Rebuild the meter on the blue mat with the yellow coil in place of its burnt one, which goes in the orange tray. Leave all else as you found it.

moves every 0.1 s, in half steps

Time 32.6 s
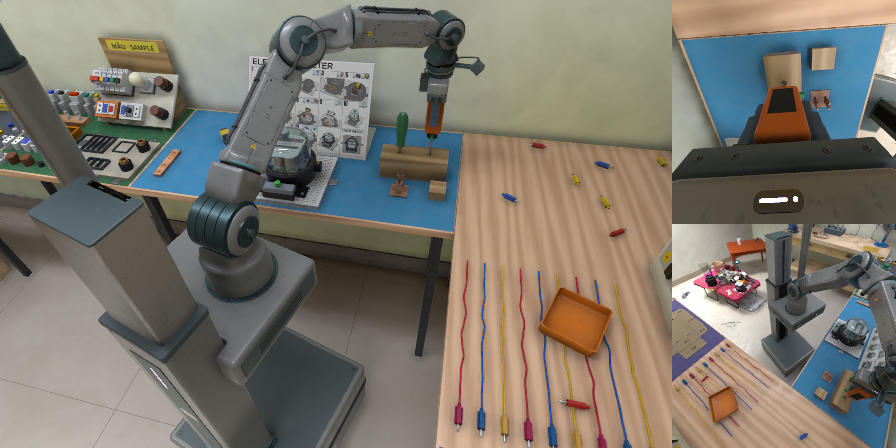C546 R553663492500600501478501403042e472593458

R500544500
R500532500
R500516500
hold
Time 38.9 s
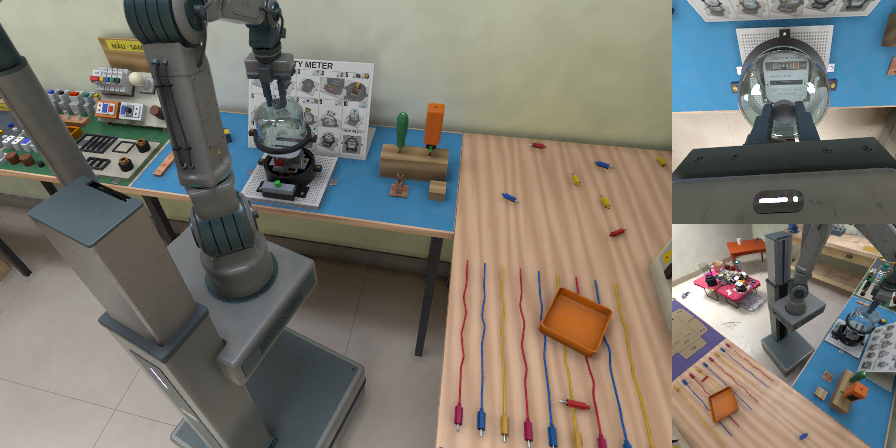C546 R449646494500600500598500481027e430557413

R417488505
R405496506
R400500505
R399502507
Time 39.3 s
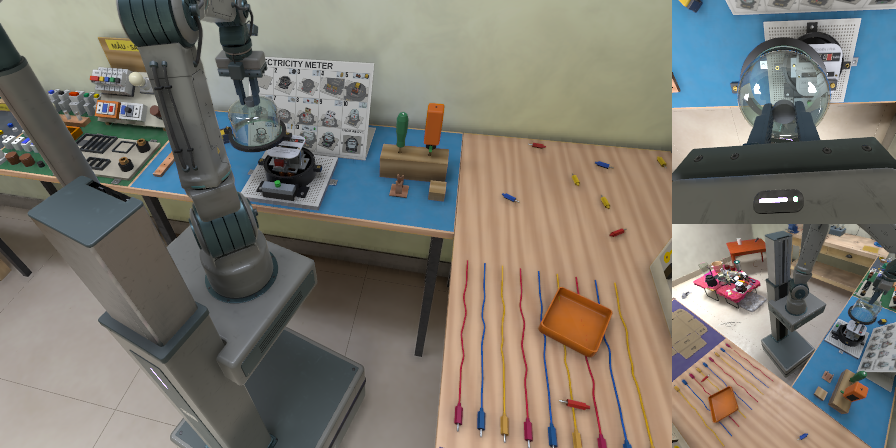C546 R430644496500600500598500481027e428557412

R402506506
R405512506
R413526504
R424544502e463510523
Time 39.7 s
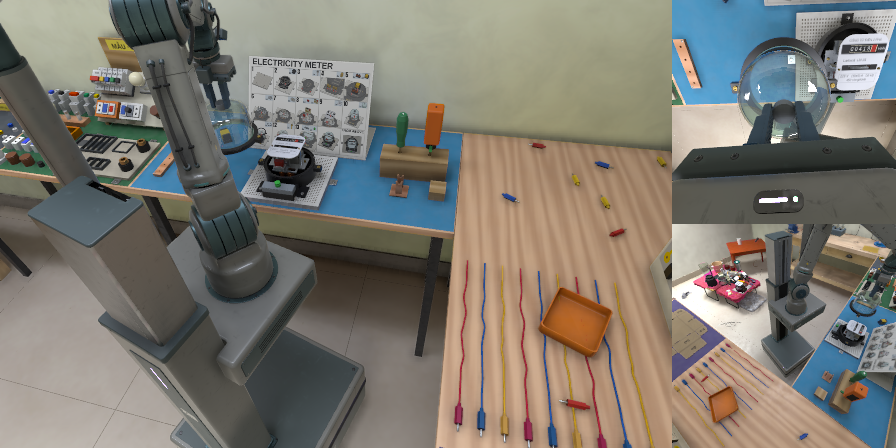C546 R410648497500600500598500481027e423558415

R436564503
R443576503
R447582503
R450582503
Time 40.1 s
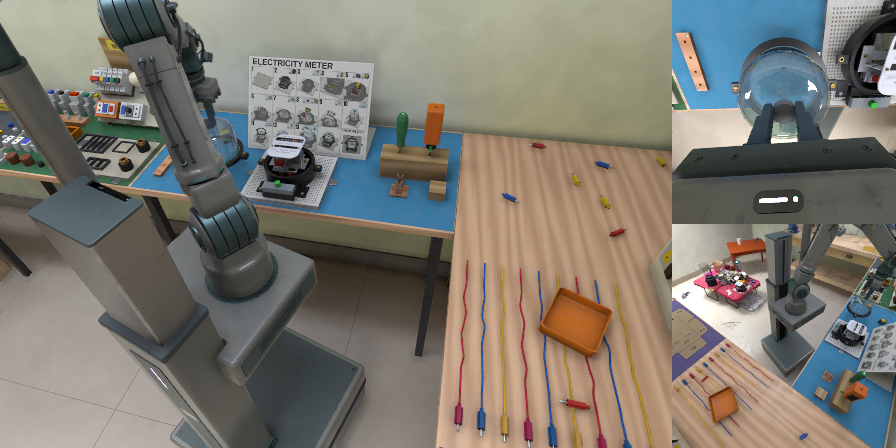C546 R398663498500600500598500481027e414562423

R457578500
R468572500
R483556500
R493540500
